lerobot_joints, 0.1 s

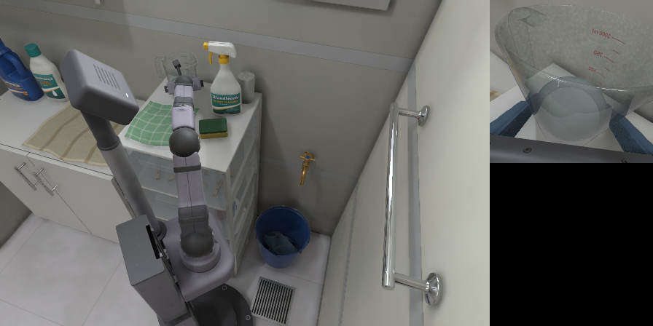R joints -71 34 66 10 28 167, 269 684 1109, 18 78 -60, 98 -22 0, 121. Torso joints 749. Camera 4 -448 1950, 28 57 -77, 89 -45 -1
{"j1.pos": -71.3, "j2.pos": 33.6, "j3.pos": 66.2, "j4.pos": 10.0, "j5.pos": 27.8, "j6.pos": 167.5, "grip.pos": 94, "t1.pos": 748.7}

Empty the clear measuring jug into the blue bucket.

{"j1.pos": -71.3, "j2.pos": 32.7, "j3.pos": 66.7, "j4.pos": 9.8, "j5.pos": 28.2, "j6.pos": 167.7, "grip.pos": 86, "t1.pos": 748.7}
